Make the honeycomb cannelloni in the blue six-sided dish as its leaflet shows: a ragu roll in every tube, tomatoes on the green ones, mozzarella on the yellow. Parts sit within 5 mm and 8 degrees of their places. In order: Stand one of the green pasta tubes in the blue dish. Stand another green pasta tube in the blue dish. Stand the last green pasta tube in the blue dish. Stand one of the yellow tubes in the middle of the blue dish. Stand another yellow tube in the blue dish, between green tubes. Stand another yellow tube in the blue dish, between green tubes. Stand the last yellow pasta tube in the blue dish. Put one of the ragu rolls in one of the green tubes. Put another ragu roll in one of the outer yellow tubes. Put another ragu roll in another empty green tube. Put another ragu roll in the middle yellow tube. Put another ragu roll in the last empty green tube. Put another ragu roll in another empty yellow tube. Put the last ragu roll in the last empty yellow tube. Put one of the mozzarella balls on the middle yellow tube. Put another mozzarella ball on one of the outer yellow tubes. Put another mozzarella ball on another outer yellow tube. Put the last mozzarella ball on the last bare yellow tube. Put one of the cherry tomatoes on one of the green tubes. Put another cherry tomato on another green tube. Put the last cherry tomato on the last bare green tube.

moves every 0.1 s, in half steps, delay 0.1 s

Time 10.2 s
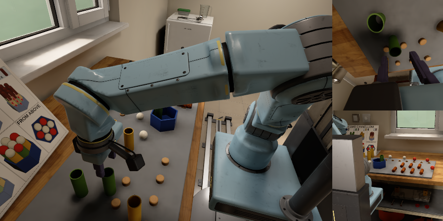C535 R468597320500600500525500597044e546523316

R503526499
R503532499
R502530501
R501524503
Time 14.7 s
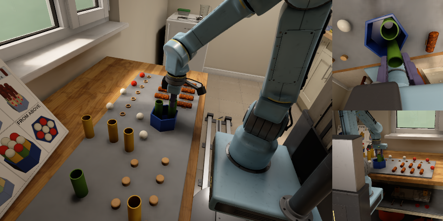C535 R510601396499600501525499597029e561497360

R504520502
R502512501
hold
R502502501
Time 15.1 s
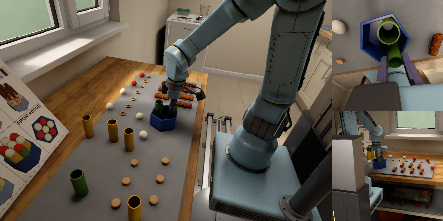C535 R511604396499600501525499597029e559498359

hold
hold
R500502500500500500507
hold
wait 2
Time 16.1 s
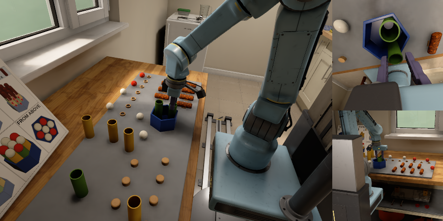C535 R510599395498600501525499597036e564496359

R436492420
R434500414
R434500414498500499508e464526444
R432500414e465528449
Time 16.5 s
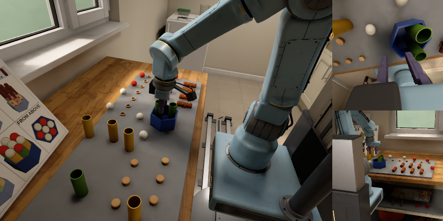C535 R497597378499600502525499597036e558501346

R432500414e466532447
R432500412e466536447
R434500414
R433500416
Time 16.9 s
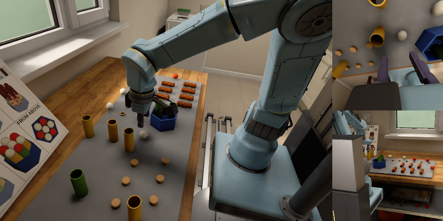C535 R482596359499600501525499597044e550509334

R434500414498500499500
R434500414
R433500416
R432500414e458546472
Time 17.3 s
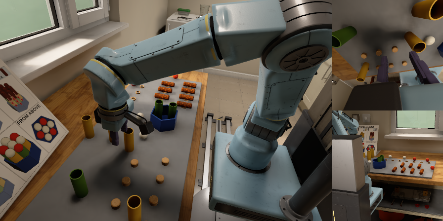C535 R467596340500600501525499597044e541519324

R436502418
R442500426
R452500439
R467500458
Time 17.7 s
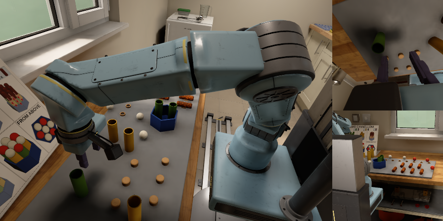C535 R454597323500600501525499597044e533530319

R481500479497500501500
hold
hold
hold
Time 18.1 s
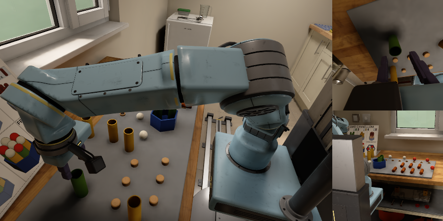C535 R450597318500600500525500597044e531532319

hold
hold
R501520498
R501538498
R501542498
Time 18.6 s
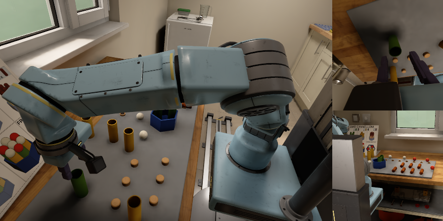C535 R450600318500600500525500597044e530533318

R501532503
R500520504
R502508505
hold
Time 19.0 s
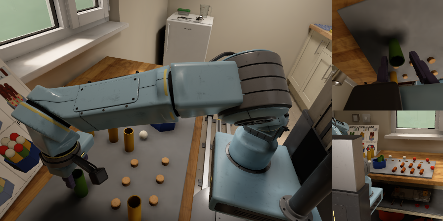C535 R451606319500600500525500597044e530535317

hold
hold
R499500502500500500483
hold
hold
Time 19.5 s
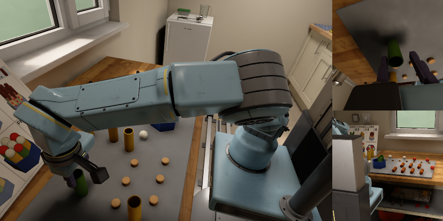C535 R451606319500600500525500597041e530534317

hold
hold
hold
R500484500
R500456500
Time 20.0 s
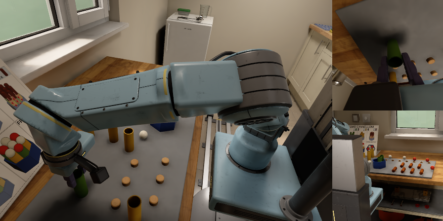C535 R451605319500600500525500597029e530534317

R506428507e512466522
R514412519e520454530
R528412537e531446534
R544430557e544442535
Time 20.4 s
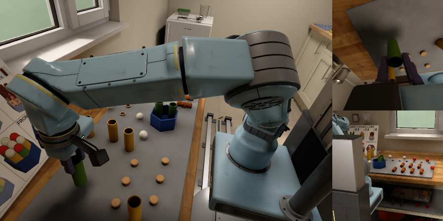C535 R453589322500600500525500597029e535525323

R555456572e549442538
R560484581e549446538
R565502585e548452537
R566508588e546456541
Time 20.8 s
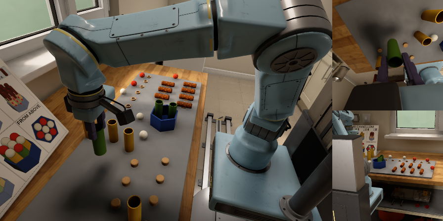C535 R465581338499600500525501597029e546512331

R566510588e543458543
R564510587e540462545
R564510587e539464548
R566510588e539466553
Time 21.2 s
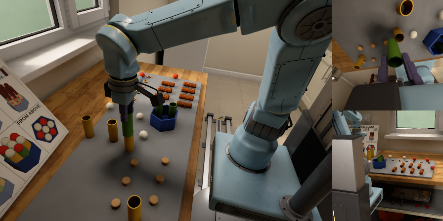C535 R479583358499600499525501597029e555504341

R566510588e538470555
R566510588e537472558
R560510581e535476558
R556510575e532480554
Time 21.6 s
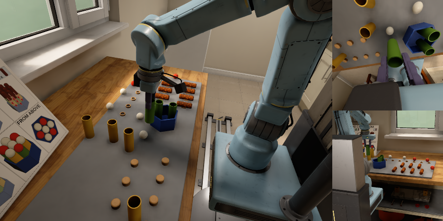C535 R494586377499600499525501597029e564497354

R544514557e521488539
R526520532e503496514
R510518513e492502499
R502508505e493502497
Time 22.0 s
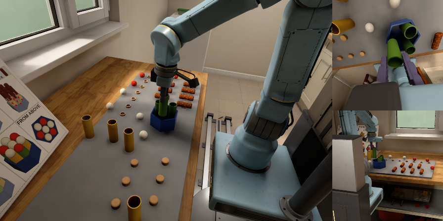C535 R502589387500600500525501597029e566496359

Re498502499
hold
hold
hold
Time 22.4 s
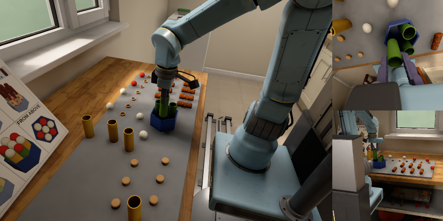C535 R502590387500600500525500597029e566496359

R499504497
R499510497502500501500
R500518500
R500528500
R500540500
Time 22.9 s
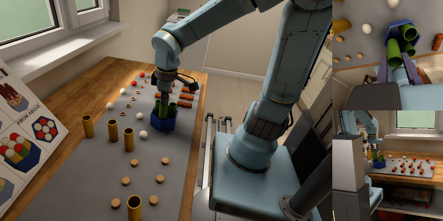C535 R502593387499600500525500597029e563497357

R500546500
R500540500
R499530497
R499520497
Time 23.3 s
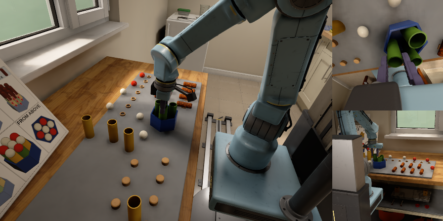C535 R502602387499600500525500597029e556500353

R499512497
hold
hold
hold
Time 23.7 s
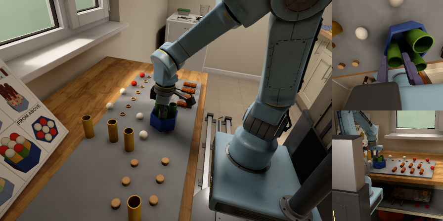C535 R502604387499600501525500597029e554500353

R500502500500500500507
hold
hold
hold
R500486500
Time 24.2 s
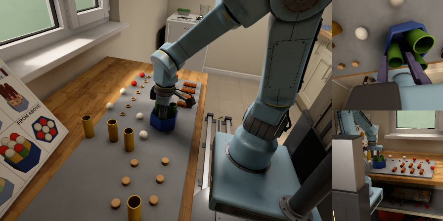C535 R502604387499600501525499597036e554500353

R501464498e532486517
R489454485
R469456466
R451472445500500500508
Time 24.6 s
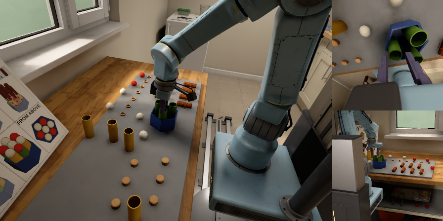C535 R500597384499600501525500597036e560499353

R442492437
R436506430498500499500
R436510428
R442508437
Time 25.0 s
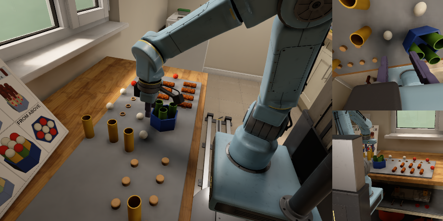C535 R487595370500600500525500597044e552505342

R447506444e467526469
R460504455
R474502470
R485502483500500500500
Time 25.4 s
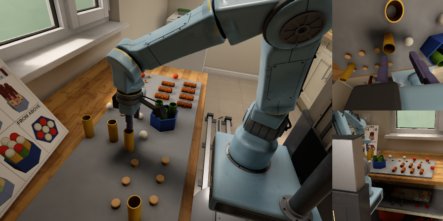C535 R477596359500600500525500597044e546510336

R494502493
hold
hold
hold
